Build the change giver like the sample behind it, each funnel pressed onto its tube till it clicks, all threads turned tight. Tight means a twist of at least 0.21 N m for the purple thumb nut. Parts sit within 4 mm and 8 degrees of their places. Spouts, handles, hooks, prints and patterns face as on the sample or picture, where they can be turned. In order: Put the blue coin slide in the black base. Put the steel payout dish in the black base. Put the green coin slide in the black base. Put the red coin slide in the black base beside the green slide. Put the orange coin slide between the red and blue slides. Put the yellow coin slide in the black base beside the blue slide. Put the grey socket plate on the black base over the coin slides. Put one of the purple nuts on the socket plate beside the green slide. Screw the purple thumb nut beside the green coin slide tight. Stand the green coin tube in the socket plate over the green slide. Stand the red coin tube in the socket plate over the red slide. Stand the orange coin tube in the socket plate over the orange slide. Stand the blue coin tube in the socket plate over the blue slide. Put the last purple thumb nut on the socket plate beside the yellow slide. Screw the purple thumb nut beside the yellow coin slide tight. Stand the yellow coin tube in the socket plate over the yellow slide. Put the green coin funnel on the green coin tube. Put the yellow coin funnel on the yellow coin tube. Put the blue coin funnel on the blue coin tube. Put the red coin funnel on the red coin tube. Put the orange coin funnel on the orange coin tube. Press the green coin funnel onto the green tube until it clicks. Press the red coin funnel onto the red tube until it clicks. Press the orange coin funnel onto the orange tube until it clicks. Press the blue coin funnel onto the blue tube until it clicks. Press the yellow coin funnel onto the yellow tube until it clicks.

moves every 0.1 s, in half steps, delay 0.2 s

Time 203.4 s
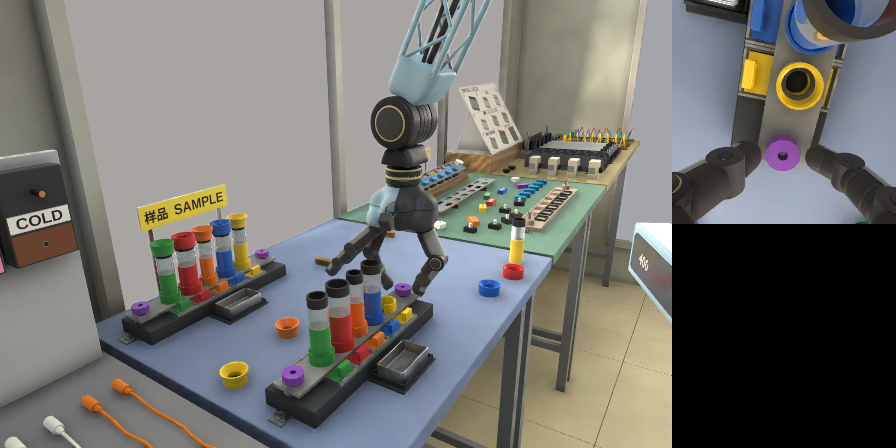C518 R525590443500600500408500538035t500469676i530624657m500528678r470625657e574422405

R500502500500442500500
R500500500500474500500
hold
hold
Rt500501500
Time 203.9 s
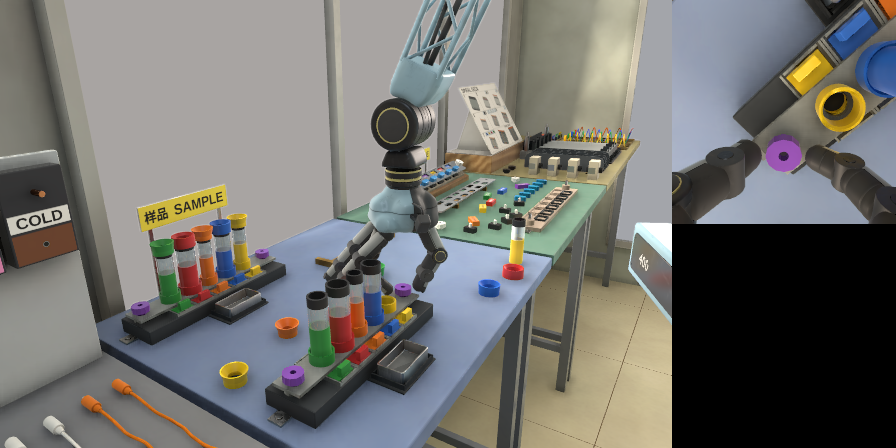C518 R525591444500600501401500486035t500469676i530624657m500528678r470625657e576422411

R500502500498504500500t500504500m500497500
R500504498498508500500t500505500m500493500
Rt500505500m500496500
R502502500500508500500t500505500m500496500
R502500500500526500500t500503499m500497499
R500500500500550500500t500508497i500496503m500488496r500496503
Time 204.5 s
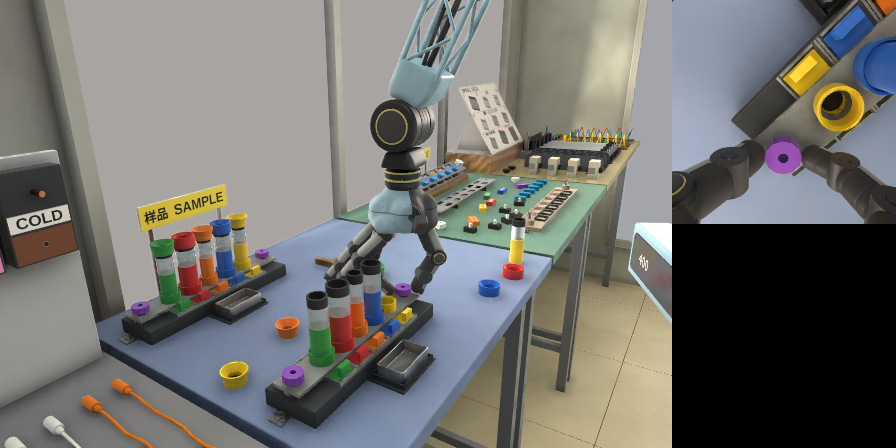C518 R525591443501600500401500490027t500473676i530624657m500524678r470625657e576423411

R500500498500580500500t500512495i500493505m500479492r500493506
R500500500500602500500t500514495i500492506m500476491r500493506
R500500500500612500500t500514495i500492506r500492506
R500500500500614500500t500514495i500493505r500492506
R500500498500612500500i500492505r500492506
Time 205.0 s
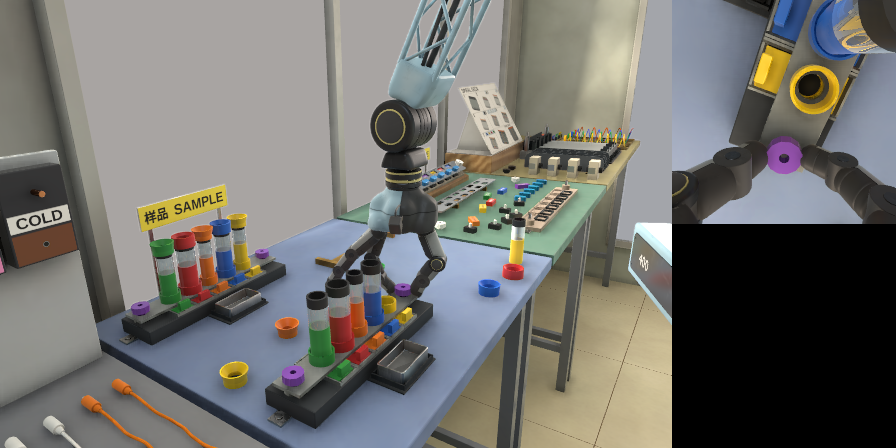C518 R525592443500600500409500541023t500475675i530618661m500522677r470619662e573423407

R500500498500610500500i500492505r500492505
R500500500500608498500i500493504r500492505
R500502500500608498500i500495504r500492505
R500502500500608500500i500495503r500492505
R500500500500608500500i500495503r500493504e473514450
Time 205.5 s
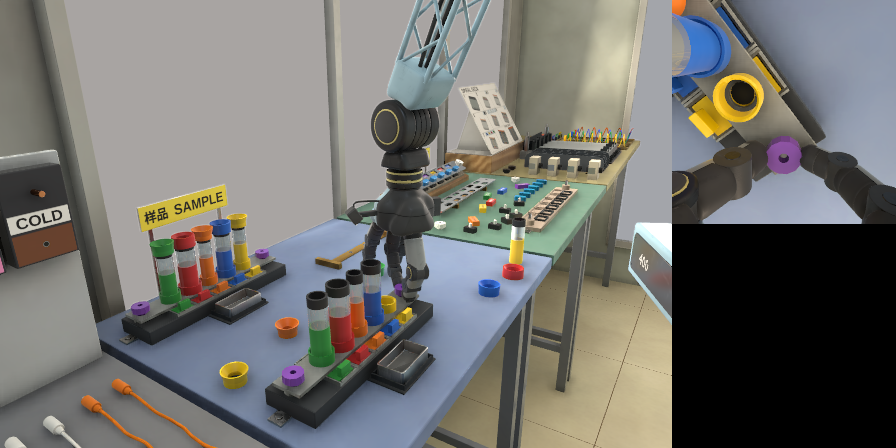C518 R525592443500600500484500599023t500475675i530608668m500522677r470607670e568424397

R500502500500608500500i500493504r500496502
R500502500500608498500
R500502500500608498500i500495503r500498500
R500502500500608498500i500495503r500498501
R502502500502608500500
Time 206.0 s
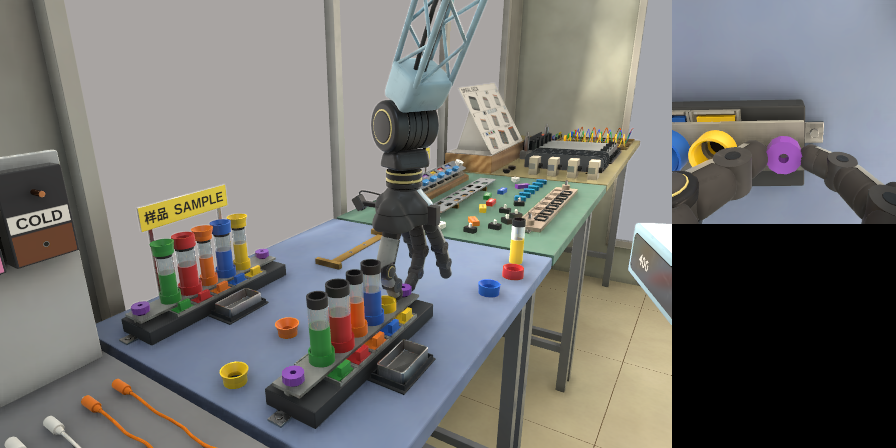C518 R525591443500600500572500569023t500475675i530600673m500522677r470599675e561428385

R502502500500596500500r500497501
R502502500500580498500
R502502500500550498500
R502502500500522500500
R501502502500504500500
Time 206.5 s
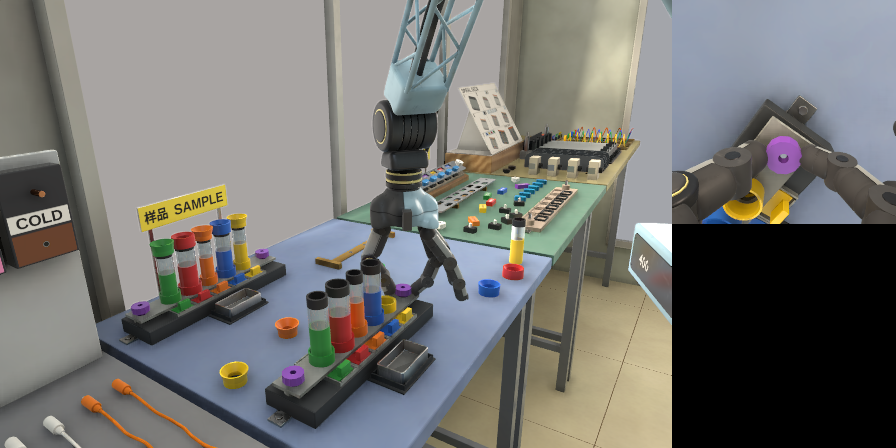C518 R525591443500600500599500489023t500475675i530595676m500522677r470595676e554434374

hold
Rt500512496m500481493
R501500502500502500500t500505499m500492498
R501496502500504500500t500499500m500500501
R500496502m500501500
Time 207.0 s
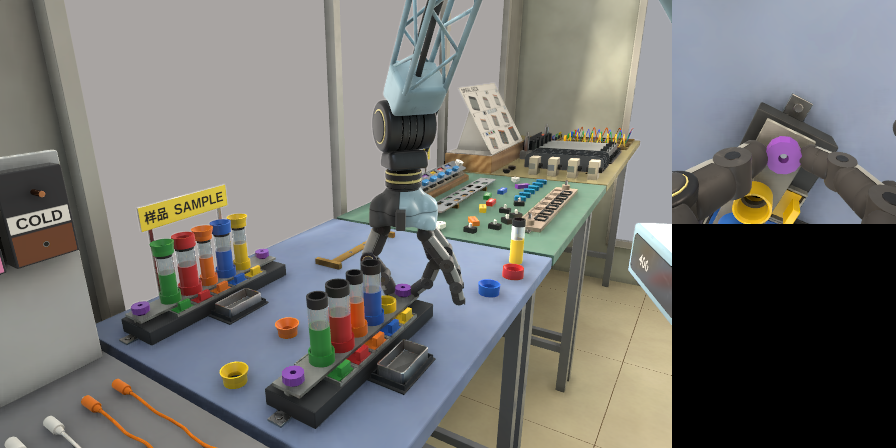C518 R525591443500600500598500479023t500475675i530595676m500522677r470594676e553434372

hold
Rt500499500m500500499
Rt500498500m500501499
R500498500500474500500t500496499m500503499
R500498500502444500500
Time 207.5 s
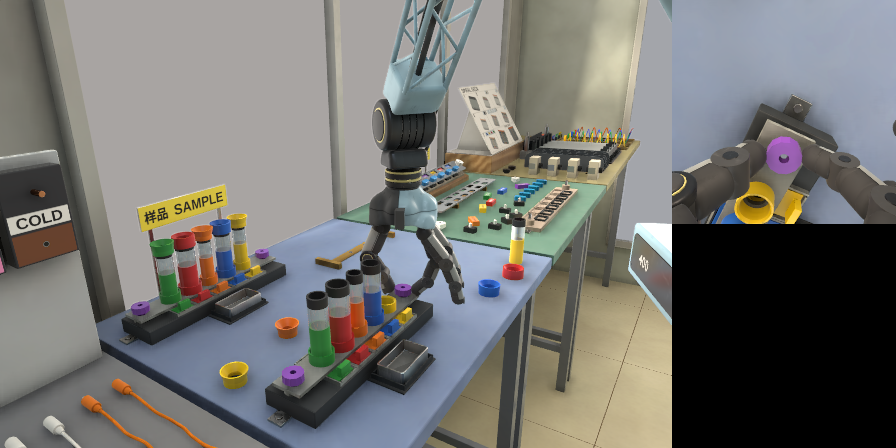C518 R525591444500600500597500477028t500473676i530595676m500524678r470594676e553434372

R500496500502416500500t500498500i500504498r500504498
R500494500500400500500i500516491m500502501r500515492
R500496500500392500500i500517491r500520489
R500498500500392500500i500516490r500520488
R500498500500392500500t500499500i500515489r500516488
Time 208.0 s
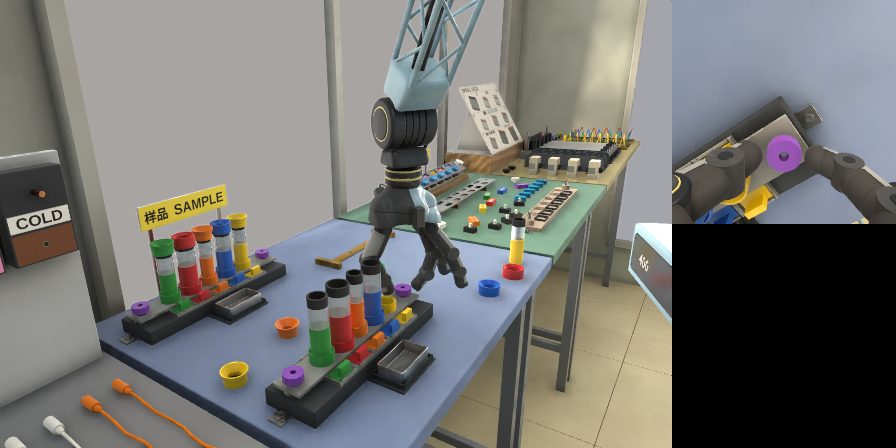C518 R525590444500600501592499539034t500470675i530603672m500528678r470602672e558430379

R500498500500392500500i500512490r500511491
R500498500500392500500i500510492
R500498500500392500500
R500498500500392500500r500502499
R502500500498392500500e520492536
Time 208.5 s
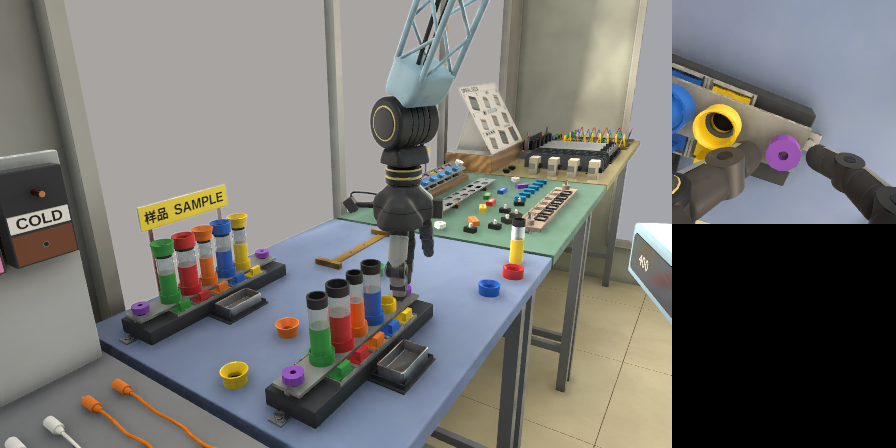C518 R525590444500600501521499598035t500469675i530623658m500528678r470623658e566425391

R500500500500392500500
R500500500500392500500
R500498502500392500500
R500500502500392500500
R500504500500392500500
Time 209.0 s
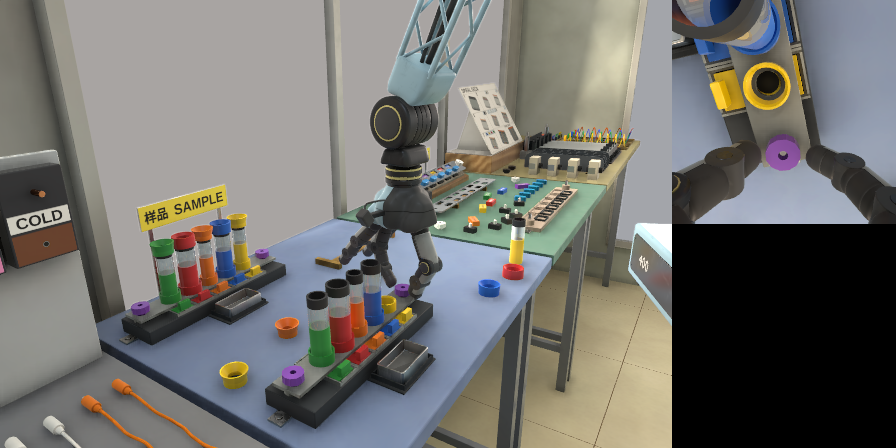C518 R525590443500600500431500573036t500469675i530624657m500528678r470625657e571423400

R500504500500400500500
R500504500500414500500
R500502500500436500500
R500502500500468500500
hold
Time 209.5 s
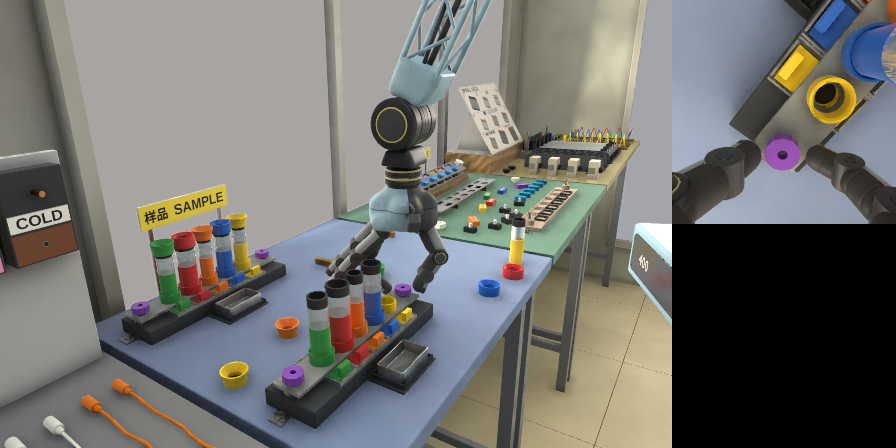C518 R525591444500600500400500495036t500469675i530624657m500528678r470624657e576422409

hold
hold
R502502499500504498500t500502501m500497500
R502504499500506498500t500506501m500495500
Rt500509500m500495500
R500502500500506500500t500505500m500495500
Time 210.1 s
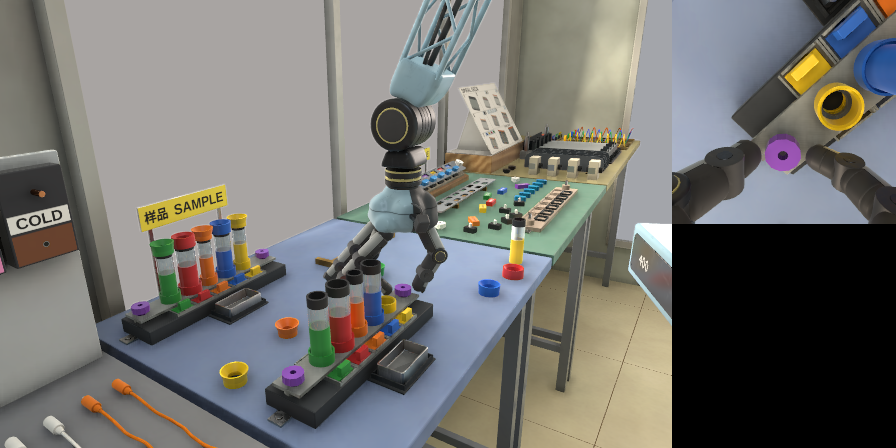C518 R525591444500600500401500488035t500469676i530624657m500528678r470624657e576423411

R500500500500526500500t500501500m500499500
R500500500500552500500t500511496i500497503m500481493r500498501
R500500500500580500500t500524490i500493506m500465483r500495504
R500500500500600500500t500533484m500453473r500493506
R500500500500608500500i500492506r500492506
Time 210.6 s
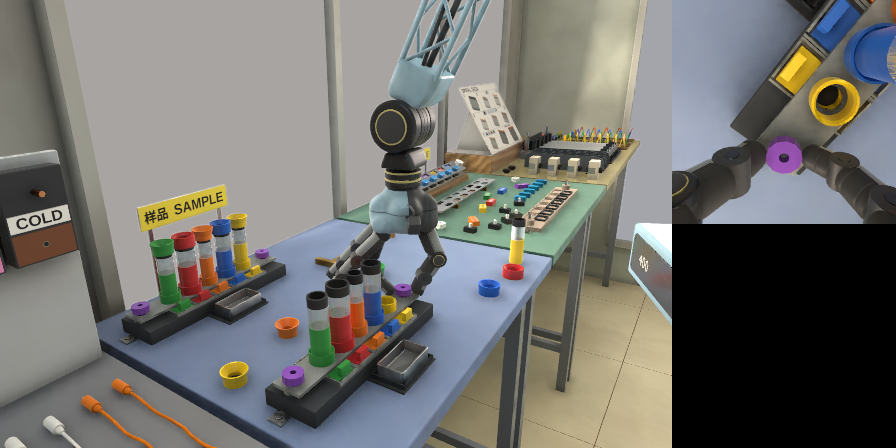C518 R525592443501600500400501507026t500474676i530624657m500524678r470624658e575423409

R500500500500610500500t500532485i500492506m500454474r500492506
R500500500500610500500i500492506r500492506
R500500500500610500500i500492505r500492505
R500500500500610500500i500492505r500492505
R500500500500610500500i500492505r500492505
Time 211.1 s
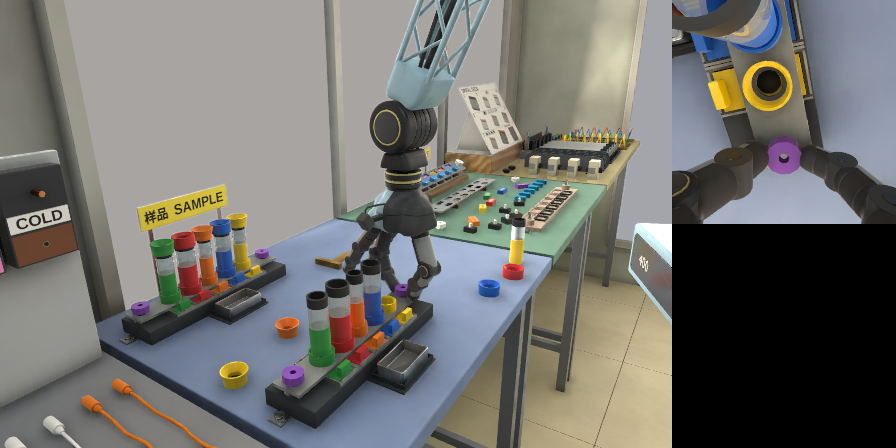C518 R525592443500600500438500579022t500476675i530614666m500522677r470614665e569424401

R500500500500610498500i500492505r500492505e471512450
R500500500500610498500i500492504r500492505
R500500500500610498500
R502502500502612500500
R499502504502612500500i500496501
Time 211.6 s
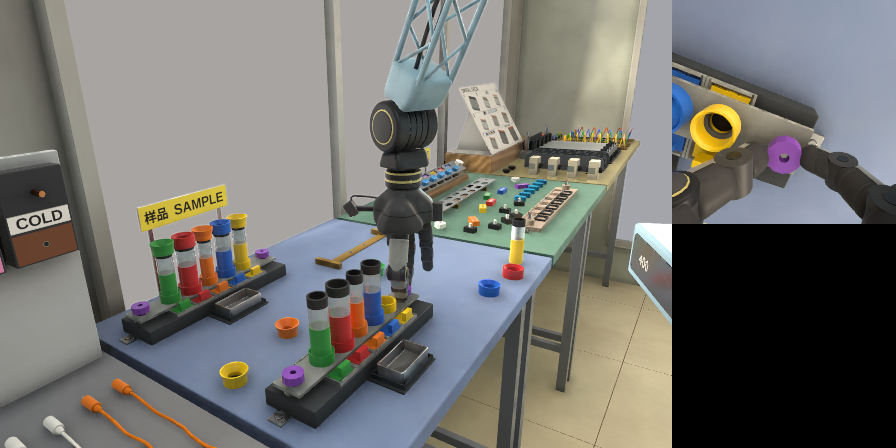C518 R525592443501600499539500592022t500476675i530601674m500522677r470601674e563427390

R500502502500600498500
R500502502500584498500
R501502502500570500500
R502502500500558500500
R503502497500538500500
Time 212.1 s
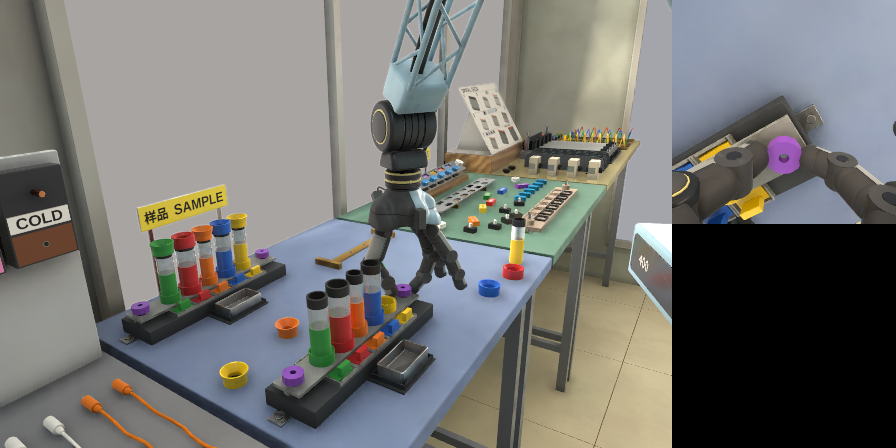C518 R525591443500600500594500534022t500476675i530595676m500522677r470598675e557431379

hold
hold
hold
Rt500519492m500471487
R502500492t500503499m500494499
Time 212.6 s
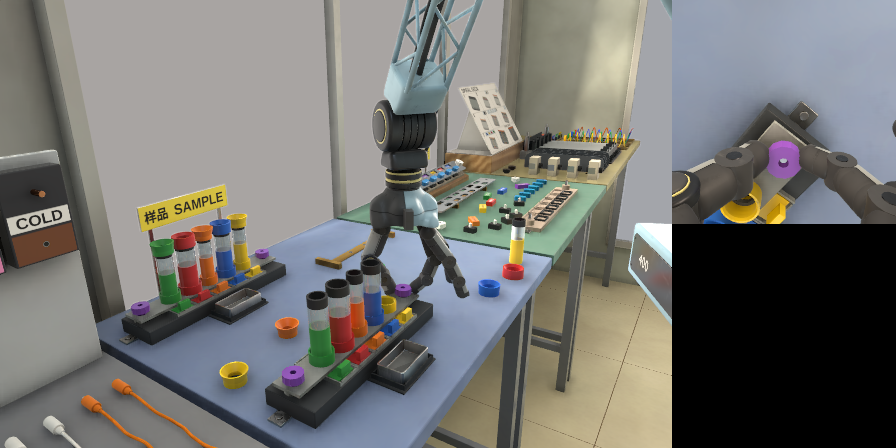C518 R525591444500600501600500501021t500477675i530594676m500521677r470598675e554433375

Rt500499500m500500501
Rm500501500
Rt500500499
Rt500500499m500500499
Rt500496500i500502499m500503499r500502499
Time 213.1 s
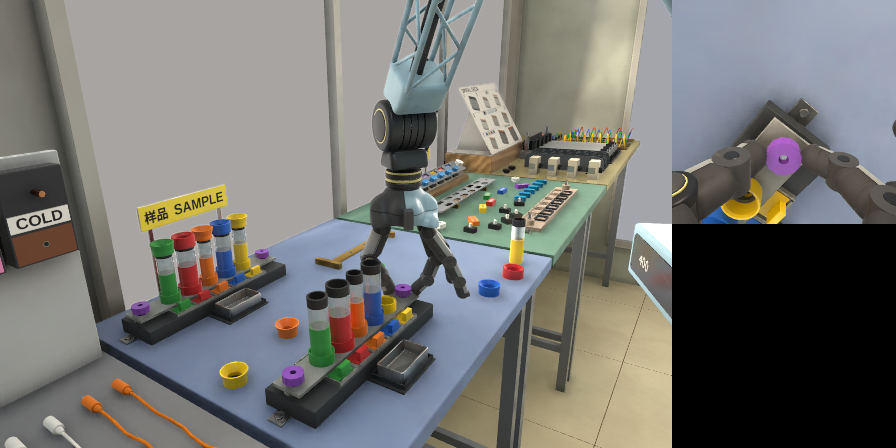C518 R525591444500600501600500500026t500474676i530594676m500524678r470598675e555433375

R502496500t500492500i500514493m500508499r500513492
R505478503t500488500i500520489m500511500r500519488
R514456510t500491500m500508500r500519487e528482486
R538442528500502500500t500496501i500517488m500504501r500514490e542470498
R562440550r500509492e549466516
R582454568500504500500i500509493r500506495e547468536
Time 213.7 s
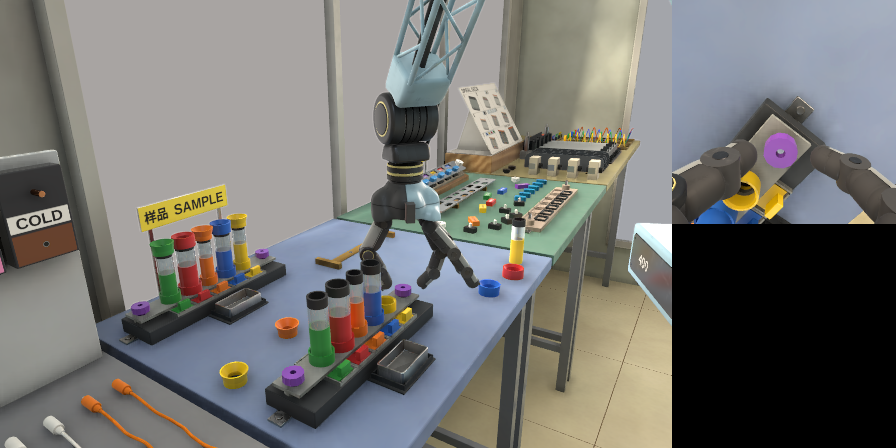C518 R526587444500600500600500501045t500464675i530611667m500533677r470614665e558431374

R591468574500504500500i500505496e536476546
R595480575500504498500r500502498e526482552
R596486578500506498500e522488553
R596488578i500501499
R596486578500504498500r500501499
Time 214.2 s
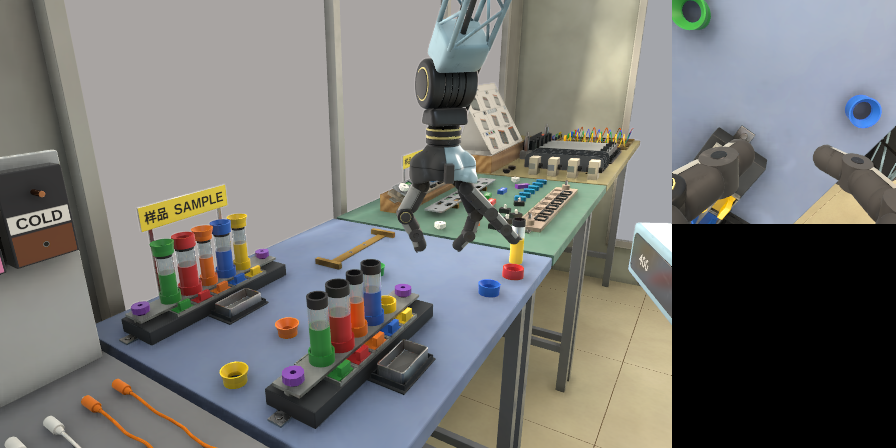C518 R546576460499600500600501498047t500464676i530624658m500534678r470624658e569423383

R596484578500504498500
R596486578500506498500
R594488577
R592490577502504499500
R589494572502504500500
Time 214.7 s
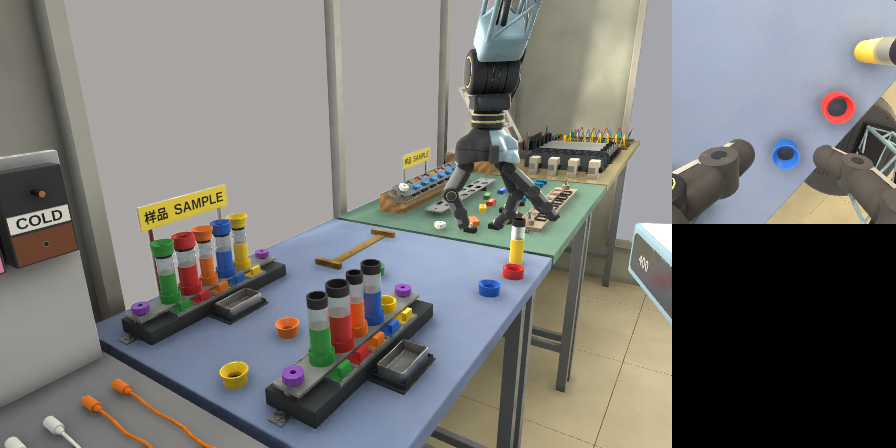C518 R571572479500600500600500493047t500464676i530625657m500534678r470625657e574421397

R581502565502506500500
R562516550
R537526532500502498500
R517520515
R505508505
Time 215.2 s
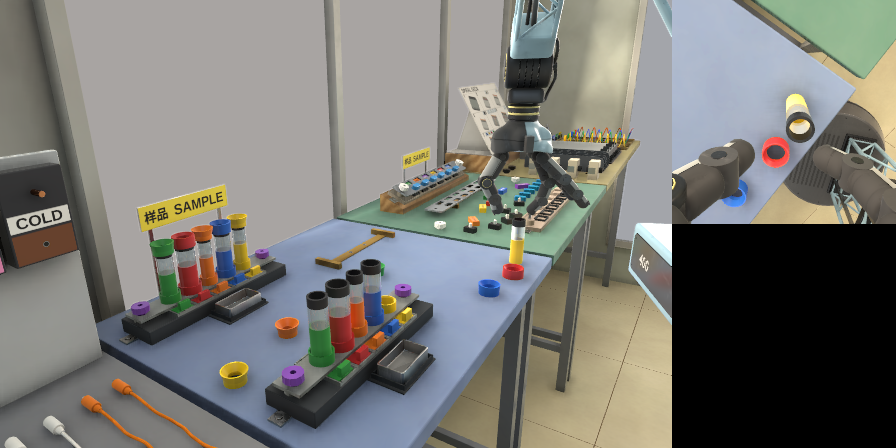C518 R593572496499600500599501490047t500464676i530625657m500534678r470625657e576423413

hold
R500500498
R500502498t500503500m500498500
R502510500t500506500m500495500
R502518500m500495500
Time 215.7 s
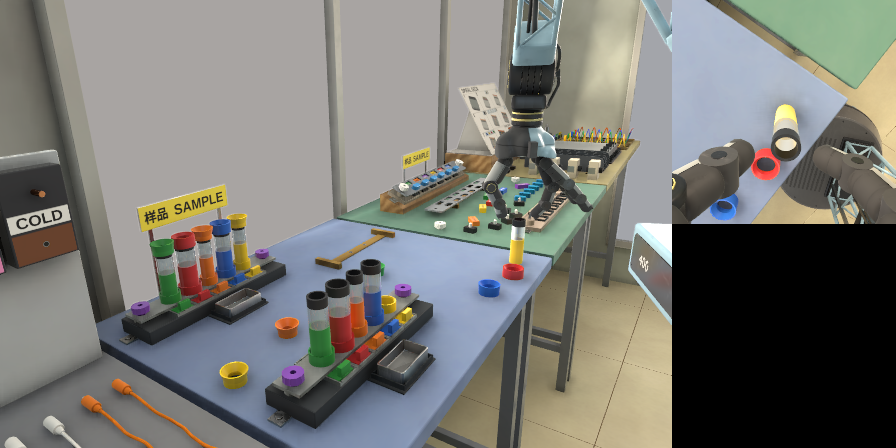C518 R595575498500600500599500490047t500464676i530625657m500534678r470625657e575425417

R502526500500500498500t500506500m500495500
R502528500t500506500m500495500
R500524500t500506500m500495500
R500518500t500506500m500495500
R500510498t500506500m500495500
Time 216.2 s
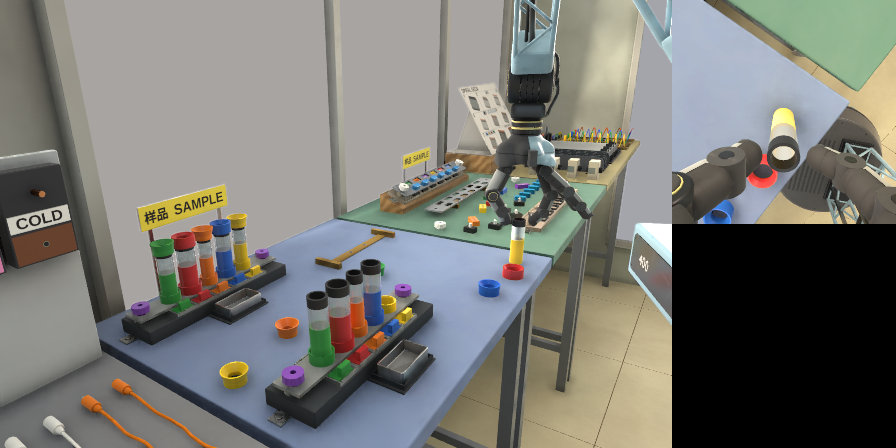C518 R596580498501600501599499490034t500471676i530625657m500528678r470625657e573427420

Rt500506500m500495500
R500500500t500501500m500499500
Rt500509496i500497503m500487495r500497503
Rt500516493i500493506m500474489r500493506
R498496500t500523490i500493506m500465484r500493506
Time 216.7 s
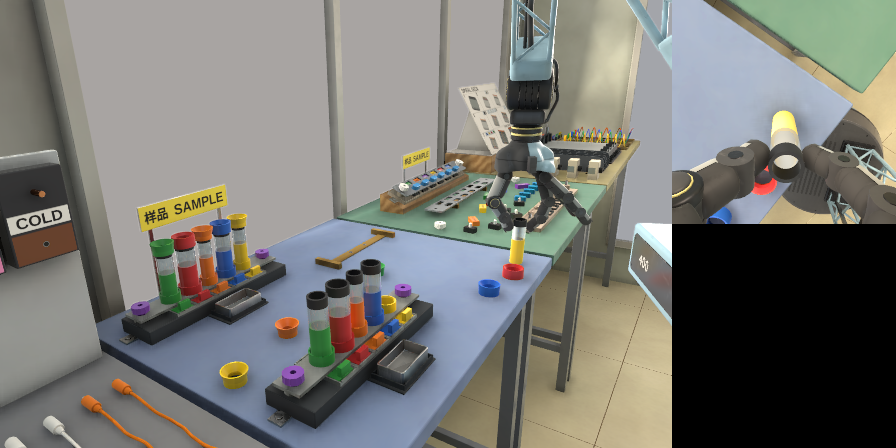C518 R596582498501600501599499490024t500477677i530625657m500524679r470625657e572428422

R495478495i500492506m500466484r500492506
R485456486i500492506r500492506
R460446463i500492506r500492506e543460435
R432450442i500492505r500492505e570448427
R420462431i500492505r500492505e580452437
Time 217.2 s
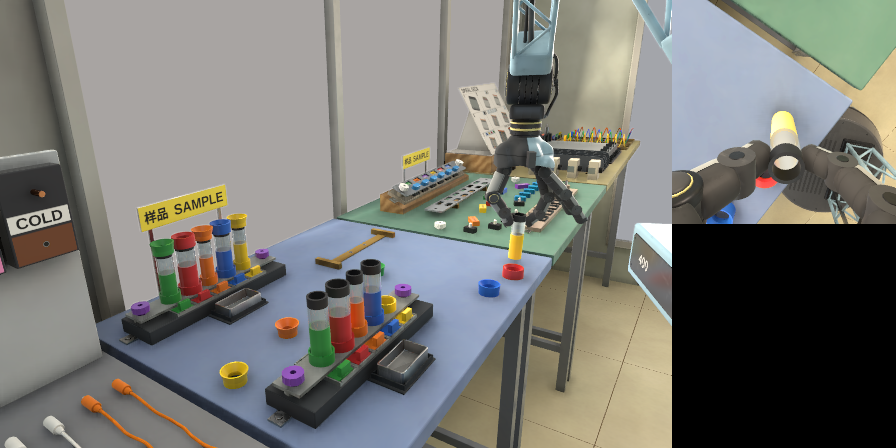C518 R594578497501600501599499489020t500478675i530615664m500522677r470615664e573426418

R419474428i500492505r500492505e561466447
R417484430i500492505r500492505e535480451
R415488427498502500500i500492505r500492505
R416488425
R414488425
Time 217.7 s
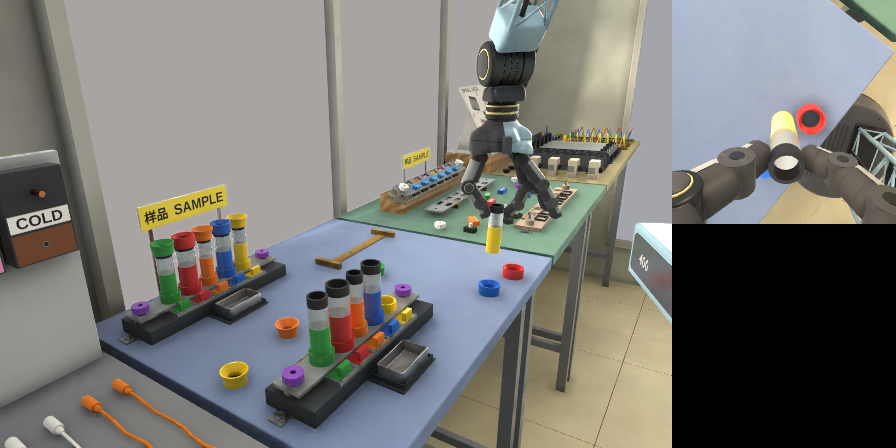C518 R575569481501600501599499489020t500478675i530604672m500522677r470604672e588416401

R412486422
R410486422
R408486421
R408486421498502500500
R409488420
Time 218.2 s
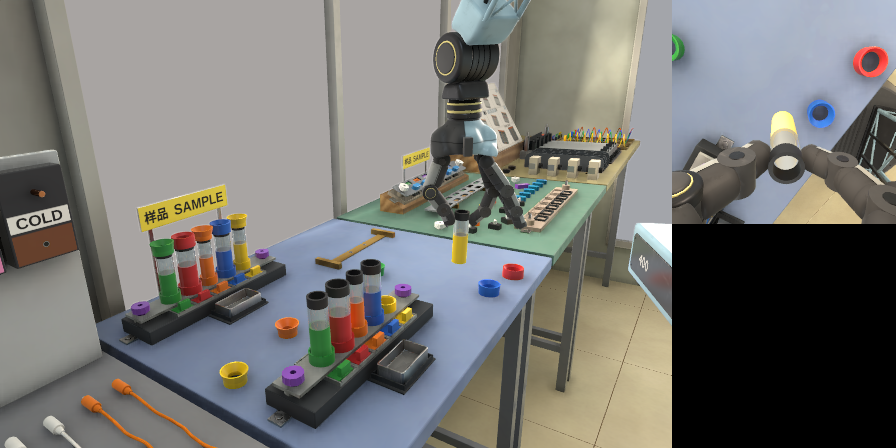C518 R552566461502600501599499488020t500478675i530598675m500522677r470598675e589414389

R409488420
R410492422
R415498427
R429510439
R449524456
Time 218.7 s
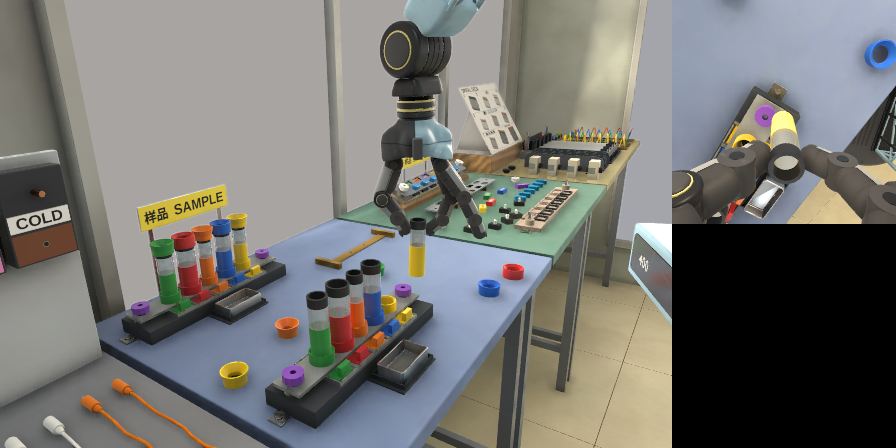C518 R528563442502600501599498487020t500478675i530598675m500522677r470598675e586416378

R471530476
hold
hold
R502498500
R500500500500502500500
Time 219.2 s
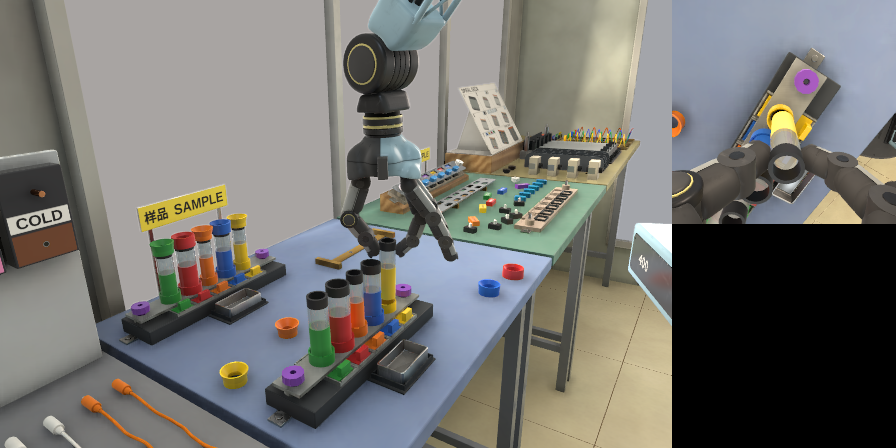C518 R516568432502600501599498487020t500478675i530598676m500522677r470598675e577419373

hold
R500500500500500500500
R500500500
R496504499
R494508499
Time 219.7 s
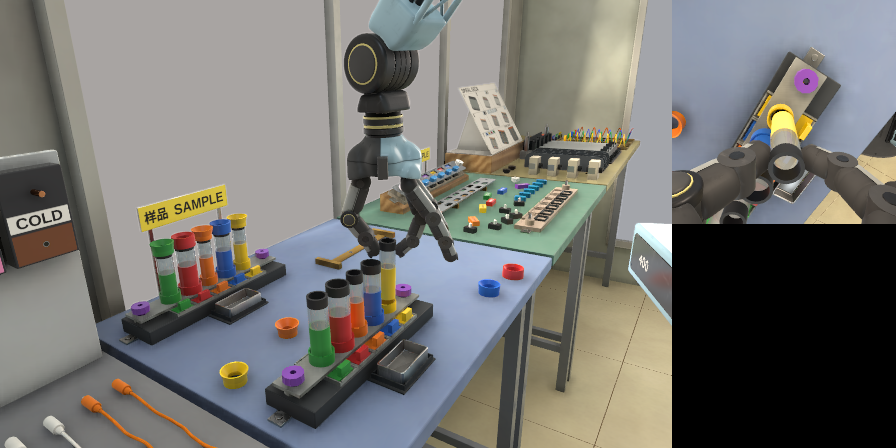C518 R517568432502600500599498487020t500478675i530598676m500522677r470598675e577419373

R496514499
R500518500
R502518500
R500518502
R500520500
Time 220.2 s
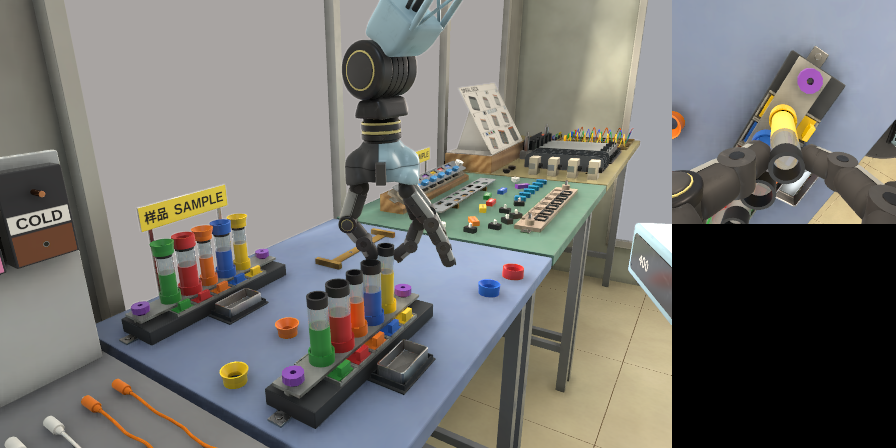C518 R516570431502600500599498487020t500478675i530598676m500522677r470598675e575421373

R500520500
hold
hold
hold
Rt500517493m500473488
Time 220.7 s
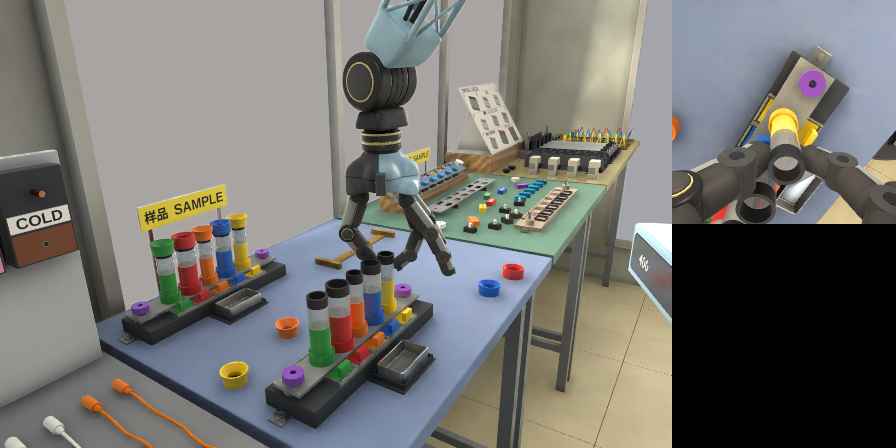C518 R516574432502600500599498487020t500479675i530598676m500522677r470598675e572422373

R500502500t500507498m500489497
Rt500499500m500500501
Rm500501500
Rt500499500
Rt500499500
Rt500498500m500502500
R502498500t500492500i500508496m500506500r500508496
R500488500t500487500i500515491m500512500r500515491
R500476502t500486500i500514491m500513500r500514491
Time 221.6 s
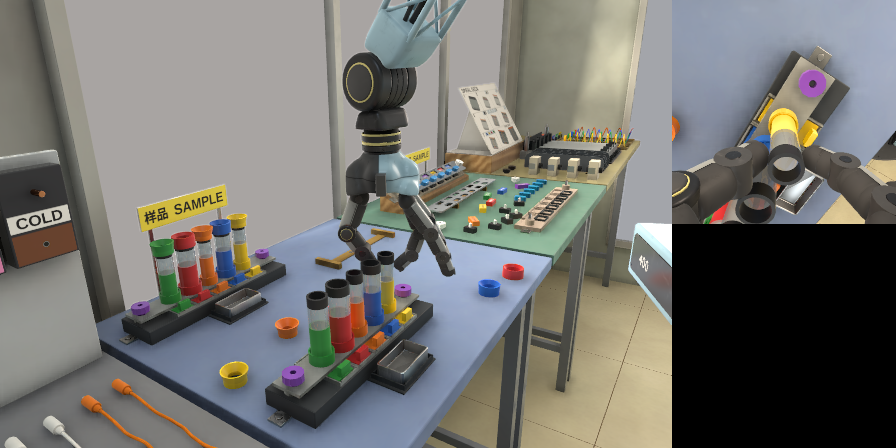C518 R516574432502600500599498487026t500475676i530598675m500525678r470598675e572422373

R500466510500494500500t500487500i500517487m500512500r500517487
R500466523500484500500t500491500i500513489r500513489
R500482549500468500500i500511491r500511491
R499502570498452500500m500501500
R498518582498444500500
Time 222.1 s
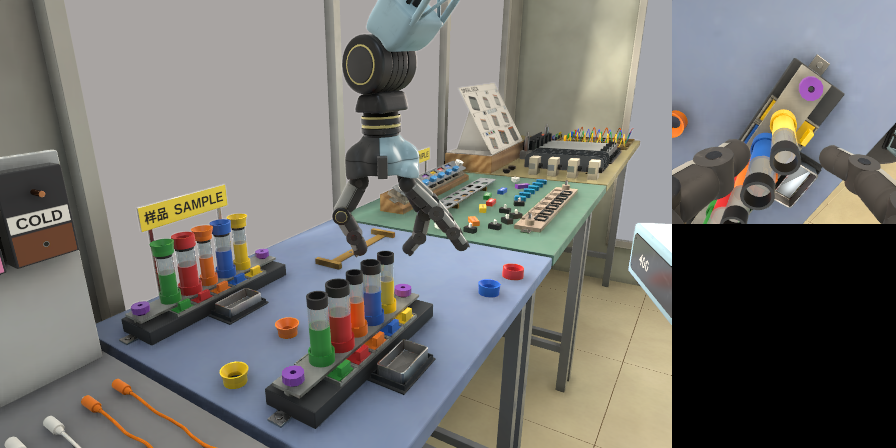C518 R516567435502600501600498494058t500459676i530620661m500540678r470620661e576420374

R498526584500444502500
R498532582501446502500
R498536584500444502500
R497538586500442502500
R499538588500440502500
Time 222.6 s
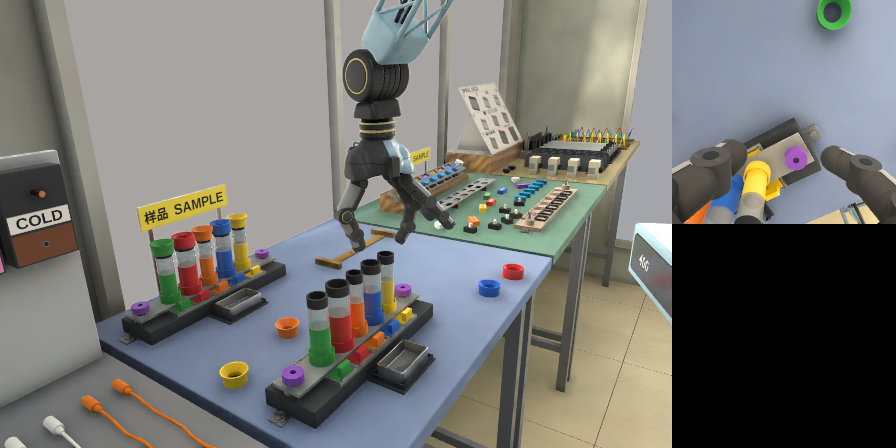C518 R516573455502600500591498541060t500458676i530624657m500541678r470624657e569423388

R501538589501440502500
R500542591501440502500
R499546588501440502500
R499548580501446502500
R498546557502460500500
